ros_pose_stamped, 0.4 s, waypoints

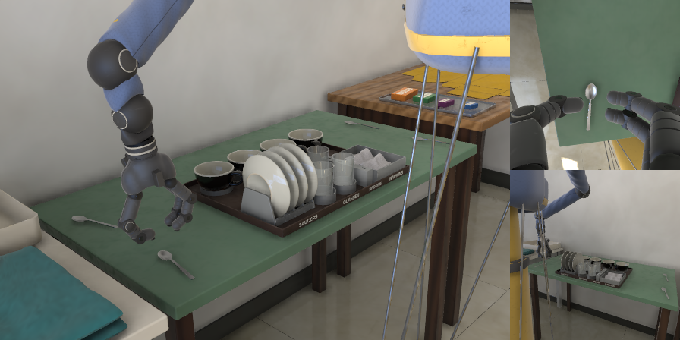R 647 -27 61, -8 -10 -99, -57 -81 12, 34, tips 0 -29 159, 15 27 160, -15 27 160. Base. Camera 144 954 618, 27 -89 -37, -96 -27 -5
pose: {position: {x: 0.6471, y: -0.0265, z: 0.0607}, orientation: {x: 0.952, y: -0.301, z: -0.024, w: 0.058}}
gripper: {position: 0.0340}
thumb: {thumb_x: 0.0000, thumb_y: -0.0293, thumb_z: 0.1587}
index: {index_x: 0.0152, index_y: 0.0272, index_z: 0.1598}
middle: {middle_x: -0.0152, middle_y: 0.0270, middle_z: 0.1599}
base: {forward: 0.0000, left: 0.0000, turn_left: 0.000}

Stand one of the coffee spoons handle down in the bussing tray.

pose: {position: {x: 0.6495, y: -0.0230, z: 0.0018}, orientation: {x: 0.946, y: -0.316, z: -0.022, w: 0.068}}
gripper: {position: 0.0336}
thumb: {thumb_x: 0.0000, thumb_y: -0.0291, thumb_z: 0.1585}
index: {index_x: 0.0152, index_y: 0.0272, index_z: 0.1599}
middle: {middle_x: -0.0152, middle_y: 0.0274, middle_z: 0.1600}
